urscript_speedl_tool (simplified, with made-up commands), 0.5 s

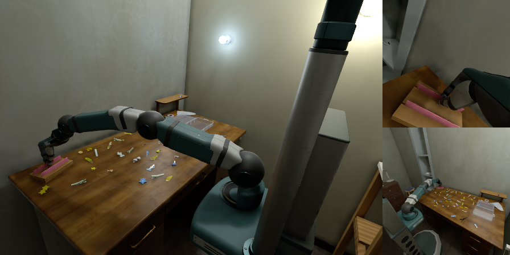R -577 552 760, -10 99 -8, -91 -5 42, 0, tips 15 40 125, 16 53 126, 6 44 75. Base. Camera 1342, 3 41 91, 100 -8 0

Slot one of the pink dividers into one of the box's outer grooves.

speedl(in_tool([0.007, 0.003, -0.059, 0.00, 0.00, 0.00]), a=5)
rq_move(255)
set_thumb([0.002, 0.010, -0.003])
set_index([0.001, -0.007, -0.002])
set_middle([0.000, 0.000, -0.008])
set_base([0.000, 0.000, 0.000])
